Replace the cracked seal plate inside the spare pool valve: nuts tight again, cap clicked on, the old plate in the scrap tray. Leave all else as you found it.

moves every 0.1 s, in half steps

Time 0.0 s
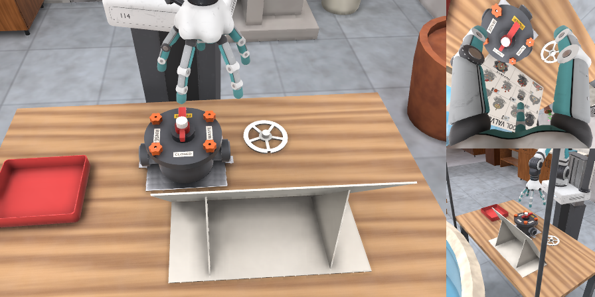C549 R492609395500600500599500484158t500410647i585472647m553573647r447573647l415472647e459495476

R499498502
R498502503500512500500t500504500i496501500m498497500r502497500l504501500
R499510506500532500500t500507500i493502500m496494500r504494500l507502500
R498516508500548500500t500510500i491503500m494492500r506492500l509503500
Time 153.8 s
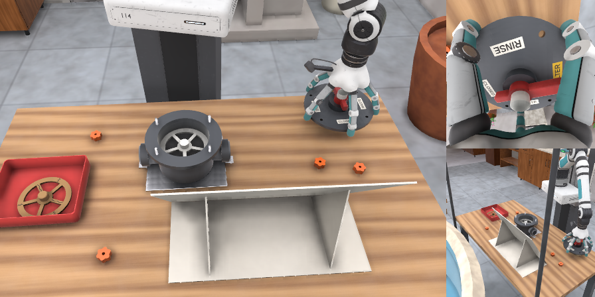C549 R577662428500600499591500542158t500403642i592470642m557579642r443579641l406470641e514525459

R411446469
R408454467t500534508r527460509
R405456468
R403460467
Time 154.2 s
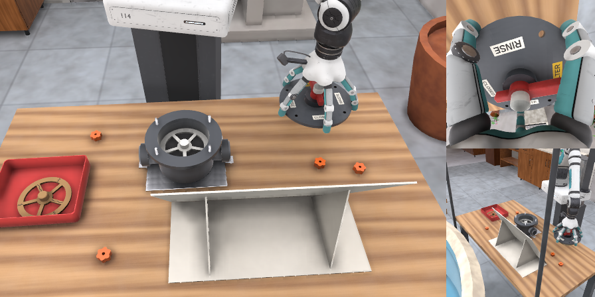C549 R558653421501600500591500542158t500403642i592470642m557579642r443579641l406470641e500514459

R403462467
R403464467i456514509m472462509l549513509
R401466466
R401468466
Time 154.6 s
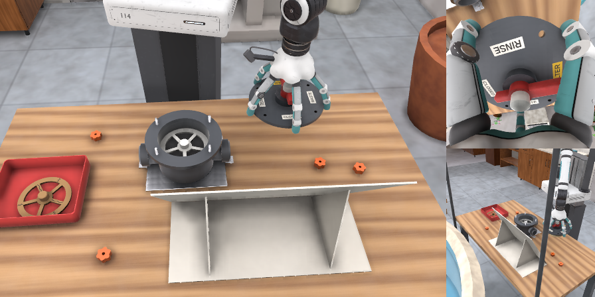C549 R537646414501600500591499542158t500403642i592470642m557579642r443579641l407470641e487506459

R400468468
R400470468t499535509i456513509r527460509
R400472465
R400474465
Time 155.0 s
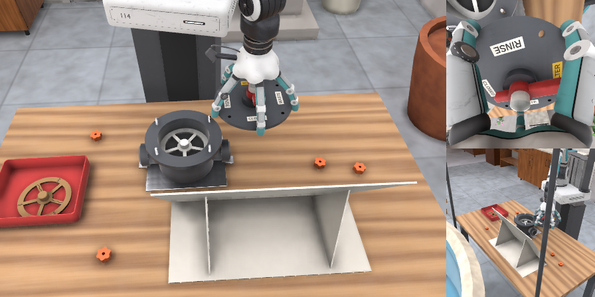C549 R519641408501600500591499542158t500402642i592470642m557579642r443579641l407470641e475502461

R400478465
R399480467
R399484467t499536509l549513509
R398488464
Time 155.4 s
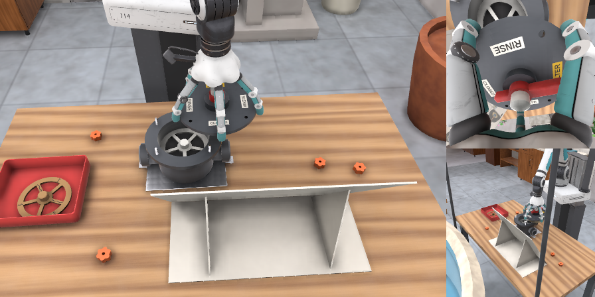C549 R495637399501600500591499542158t500402642i592470642m557579642r442579641l407470641e466499462

R408500467
R422510474
R448522482
R472532492t499537509i457512509m473463509r526460509
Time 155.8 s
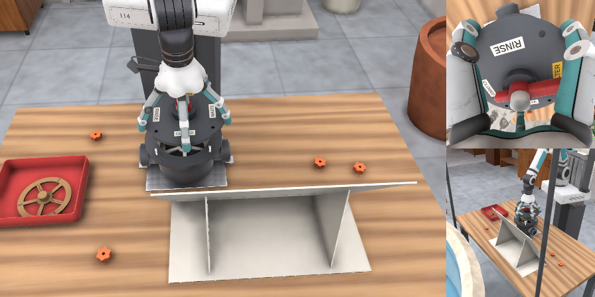C549 R479640393501600500591499542158t500402642i592470642m557579642r442579641l407470641e462500458

R491534499
R499532502
R499522502
R499506502500500500500
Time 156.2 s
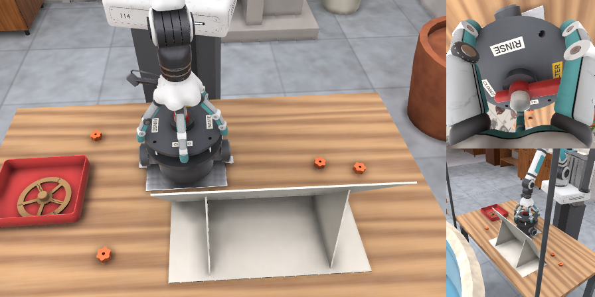C549 R478647393500600500591500542158t500402642i592470642m557579642r442579641l407470641e463503452

hold
R499494502
hold
Rt499538509m474463509l550512509
R498498503
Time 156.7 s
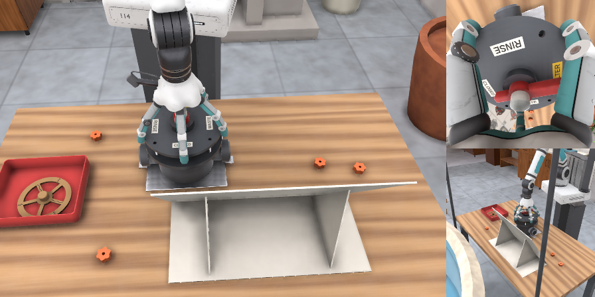C549 R478647393500600500591500542158t500402642i592470642m557579642r442579641l407470641e463503452

R498502503498500503500
R496506502
R496506502
R496506502t499538509i458511509m474464509
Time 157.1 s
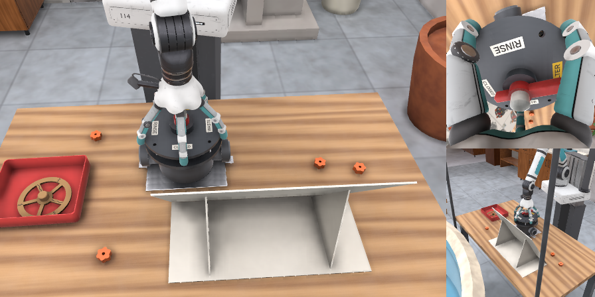C549 R478649393498600499591502542158t500402642i592470642m557579642r442578641l407470641e464504451

R498506503t499538509
R498508503t499538509
R499508502t499539509
R499506502t499539509
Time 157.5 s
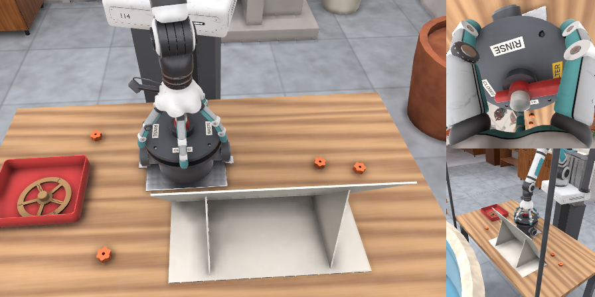C549 R478652393498600499591502542158t500402642i592469642m557579642r442579641l407470641e464505449

R499506502t499539509
R498506503t499539509
R499506502t499539509m475464509r526461509
R499506502t499539509
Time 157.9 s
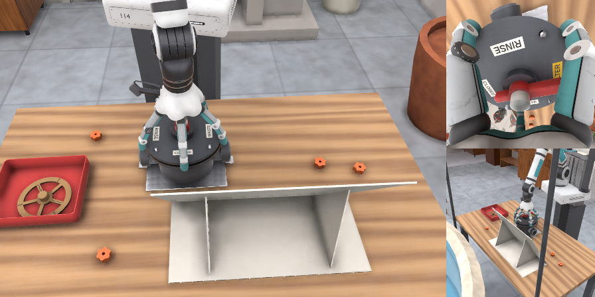C549 R478654393498600499591502542158t500402642i592469642m557579642r442579641l407470641e465506447

R499506502t499539509
R498504503t499539509i459510509m475465509
Rt499539509
Rt499539509
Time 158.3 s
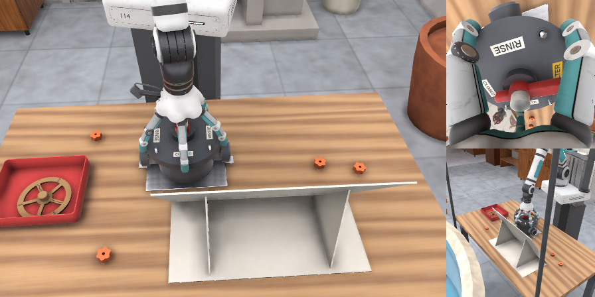C549 R478656393499600499591502542158t500402642i593469642m557579641r442579641l407470641e465506446

Rt499540509
Rt498540509
R499498502t499520507i480505507m488483507r513480508l525505508
Rt500499500i500500501m500500501r500500501l500500501
Ri501500500m500501500r500501500l499500500
Rt500500499
Rt500501500i499500500m500499500r500499500l501500500
Rt500500499i500500499m500500499r500500499l500500499
Rt500496497i504499496m502503496r497503496l497499496
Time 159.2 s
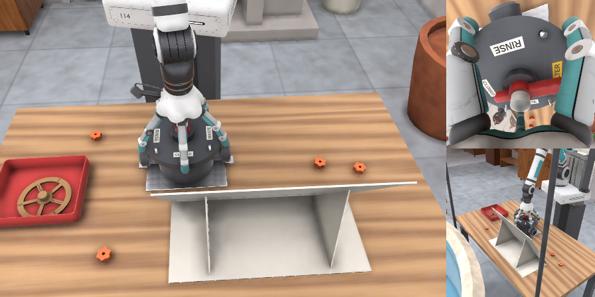C549 R478656393498600499591502542158t500400640i595469640m559581640r441581640l404469640e465507446

Rt500490492i509497492m506508492r494508492l491497492
Rt500488491i513496491m509512491r492512491l487496491
Rt500490492i512496492m508511492r492511492l488496492
Rt500495496i507498496m504506496r496506496l493498496
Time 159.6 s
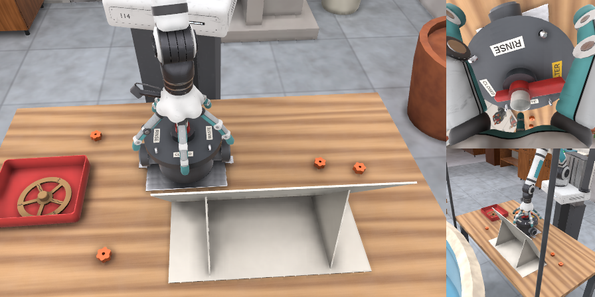C549 R478656393498600499591502542158t500387631i606465632m567592631r433593631l393465632e465506446

Rt500499499i503499498m501501499l497499498
Rm499499501r501499501l499500500
hold
Rr501499501
Rl501500500
hold
R497490501
R497474501498496499500
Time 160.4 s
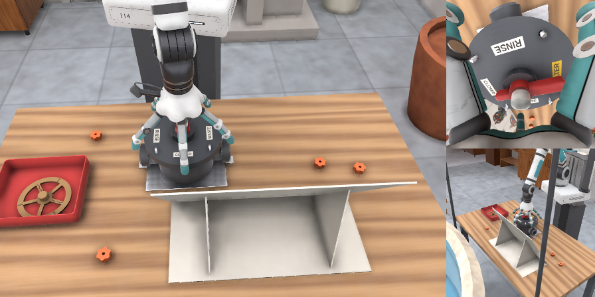C549 R478654393498600499591502542158t500387630i608465632m567592632r433592631l393465632e465506446

R501460503498494499500
R505454503500492500500
R515456502500492500500t500504503i496502502m498497502r502497502l504501502
R525462501500492500500t500507506i493503505m496494504r504494504l507502505
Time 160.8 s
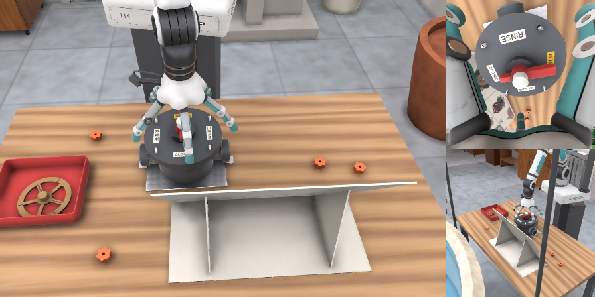C549 R480645393499600498588502547158t500389632i605466633m566590633r434591633l395466633e464503453

R532470501502492501500t500510508i490503507m494492507r506492507l510503507
R538478502500492500500t500511509i490503508m493491508r507491508l511504508
R542484500501492498500t500511508i490503507m494491507r506491507l510503507
R544488501501492498500t500511507i489504507m493491507r506491507l510503507
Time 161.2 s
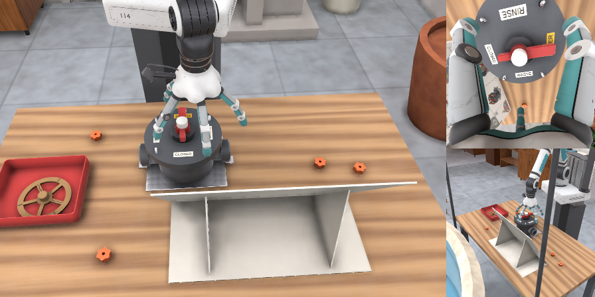C549 R489641393499600499585502553158t500402642i594469641m558580641r441581641l406470642e466502456

R544492501500492500500t500511505i489504506m493491506r506491506l510503506
R546496502500492500500t500509503i488504504m493491505r507491505l511504504
R546498502501492498500t500507501i489504502m494491502r507490503l512504502
R544498501501492498500i491503501m494492501r506492502l511504501
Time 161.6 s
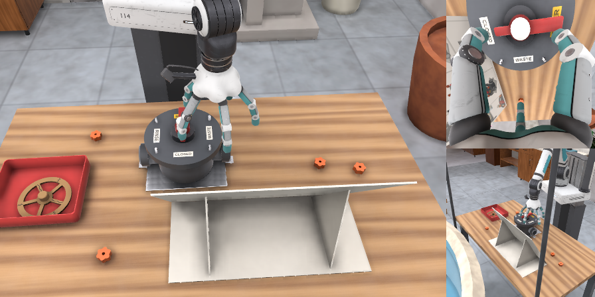C549 R499641392499600499582501558156t500414646i580474647m550569647r450569647l420474647e469503455

R544500501500492500500t500503500i492503500m495492500r506492500l510503500
R544502501498492499500t500503500i491503500m494492500r505493500l509503500
R546504502499492497500t500506500i490503500m494492500r506492500l510503500
R546504502501492498500t500508500i489503500m494491500r506492500l510503500
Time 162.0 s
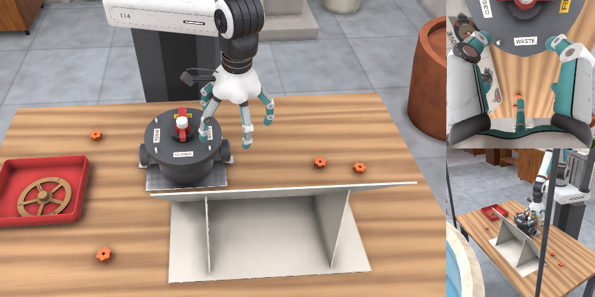C549 R509642392499600499578501562137t500419646i569478647m543559647r456560647l432478647e474504454

R544504501500492500500t500510500i489503500m494491500r507491500l511503500
R544506501500492500500t500510500i489504500m493491500r507491500l510503500
R544508501500492500500t500510500i489504500m493491500r507491500l511504500
R544508501501492498500t500509500i489504500m493490500r507491500l511504500
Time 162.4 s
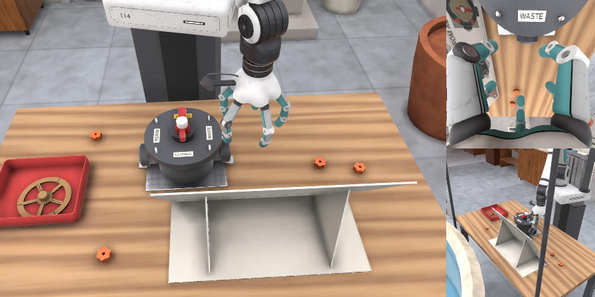C549 R519644392498600499574502567110t500432647i556482647m535549647r464549647l445482647e479507451

R544508501499492497500t500509500i489504500m493490500r507490500l511504500
R542508500498492499500t500509500i489504500m493490500r507490500l511504500
R543508503500492500500t500510500i489503500m493490500r507490500l511504500
R544508501501492498500t500510500i488503500m493490500r507490500l511504500
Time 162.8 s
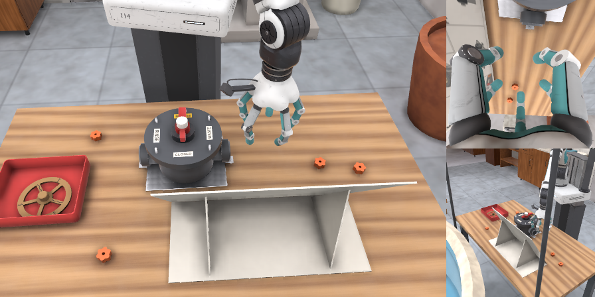C549 R528646392499600500570501571084t500443647i543486647m527537647r473538647l457486647e484510449

R544510501501492498500t500510500i488503500m493490500r507490500l511503500
R542512500498492499500t500510500i488504500m493491500r507490500l511503500
R543512503498492499500t500511500i489504500m493491500r507491500l511503500
R543512503500492500500t500511500i495502500m497496500r503495500l506502500
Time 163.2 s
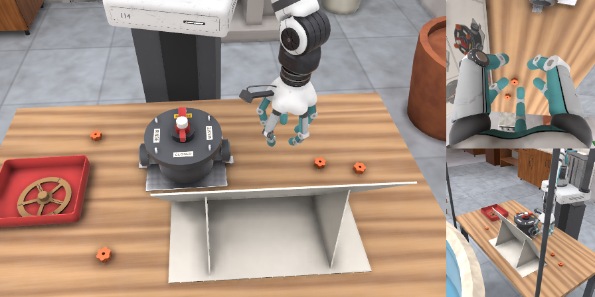C549 R538649392499600499566501575057t500456647i530490647m519526647r481527647l470490647e490514447

R541512502500492500500t500511500i495502500m497496500r503495500l505502500
R542514500501492498500t500511500m498497500r503496500
R542514500499492497500t500508500i499500499m499499499r501499499l502501499
R541516502498492499500t500507497i489504495m493490495r508490495l511504495
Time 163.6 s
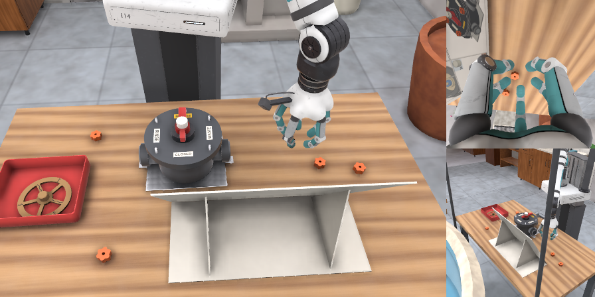C549 R547652391500600499561501579044t500469647i527491646m517523646r483523646l474492647e495518445

R541516502500492500500t500501500i499500500m499499500r501499500l500500499
R541518502501492498500t500502501i501500501l498499501
R539518500501492498500t500506498i493502497m496495497r504494497l507502497
R539520500498492499500t500500501i503499501m501502501r498502501l498499501
